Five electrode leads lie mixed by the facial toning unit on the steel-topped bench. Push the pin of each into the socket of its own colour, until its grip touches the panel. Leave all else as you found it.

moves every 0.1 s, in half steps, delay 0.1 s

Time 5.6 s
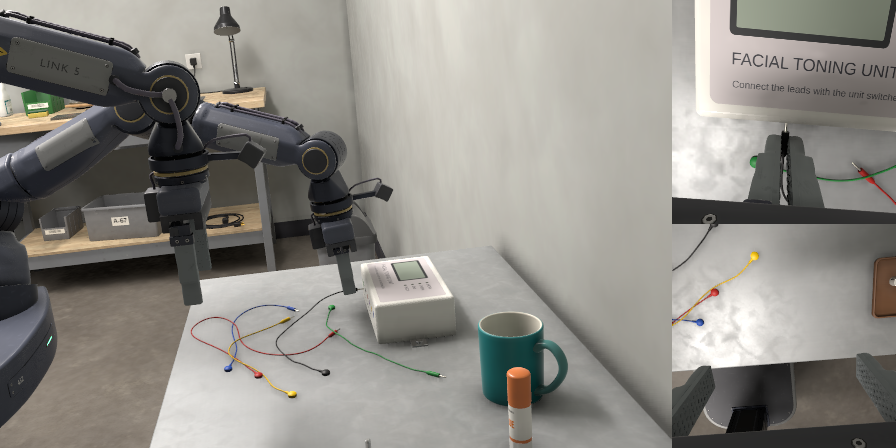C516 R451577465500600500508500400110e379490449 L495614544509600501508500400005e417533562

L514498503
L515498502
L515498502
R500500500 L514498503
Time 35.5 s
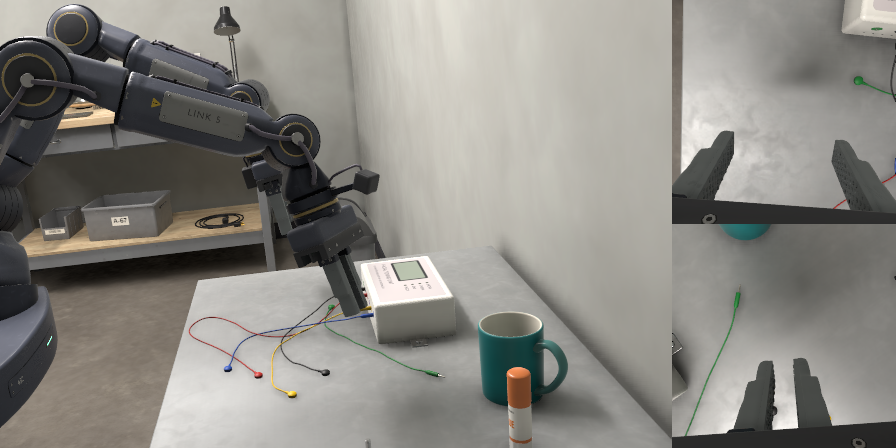C516 R503599480531593478451495413014e413516479 L467592580519598498508496400090e385500589

R581548522494528478500 L461488583505500503500
R569544515495526481500 L469490569506500501500
R547530510497520485500 L478492547
R520512504 L489496519
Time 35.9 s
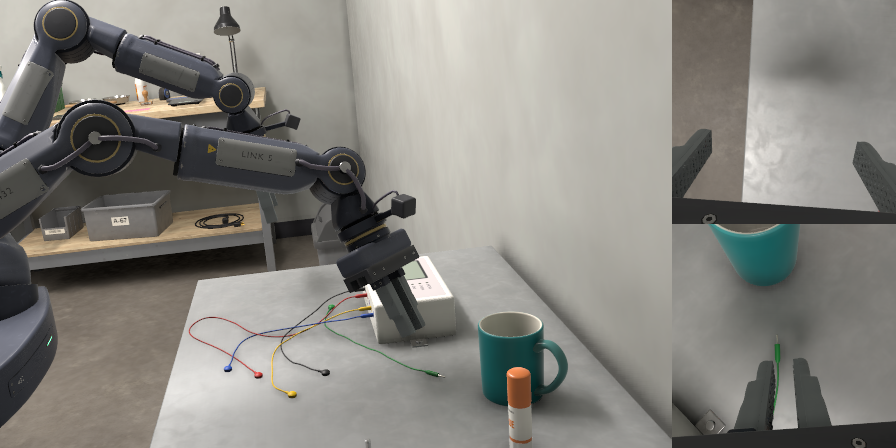C516 R518609484537587468435499424014e422536488 L460590595518598501508500400110e378498594

R503500499499502497500
hold
R498498499
hold
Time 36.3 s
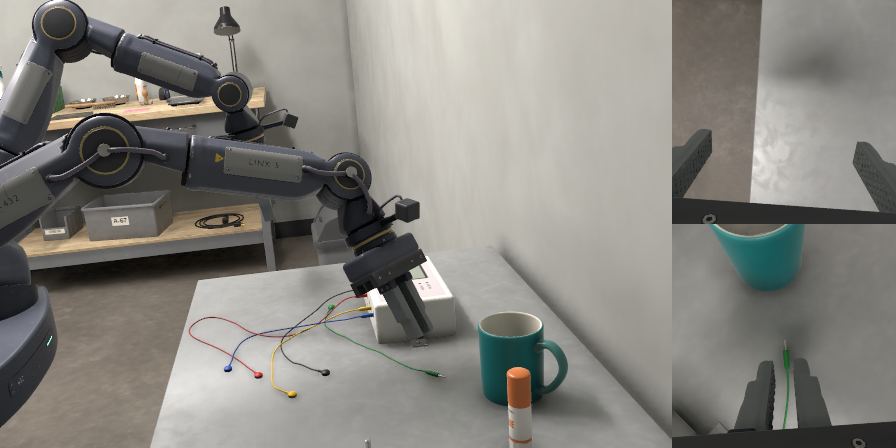C516 R519609484538587467435500424014e422537488 L460590596518598501508500400110e378498594

hold
hold
hold
R495496497 L498498495
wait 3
